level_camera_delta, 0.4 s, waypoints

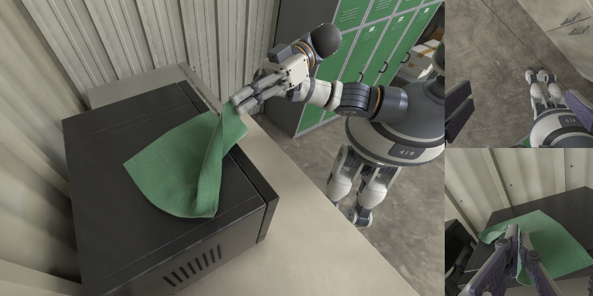R 25 291 359, -81 25 -53, -46 29 84, 2. L 750 390 163, 0 100 0, -96 0 28, 120. Camera 662, -2 77 63, 100 3 0

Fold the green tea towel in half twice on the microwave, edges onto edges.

R469526546444517462498 L500500500500500500500
